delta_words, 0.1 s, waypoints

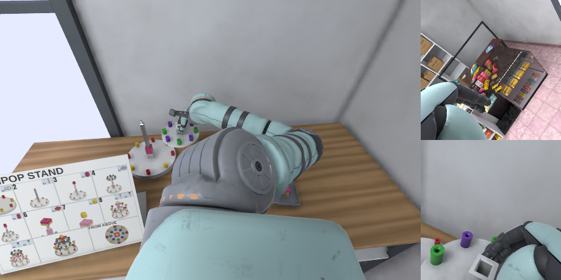R -111 507 600, -44 90 -1, -2 0 100, 21, tips 12 22 104, 20 55 105, 5 56 105. L -447 112 -336, 0 100 0, 100 0 -9, 81, tips 13 10 103, 18 -89 104, 3 -90 105. Base. Head -85 44. Camera 718, 0 69 72, 100 0 0

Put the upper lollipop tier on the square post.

R left 77 up 57 away 14 cw 1 close 13t501514496i499493498m499494498 L right 1 near 1 tipaway 0 B500500501 E502499
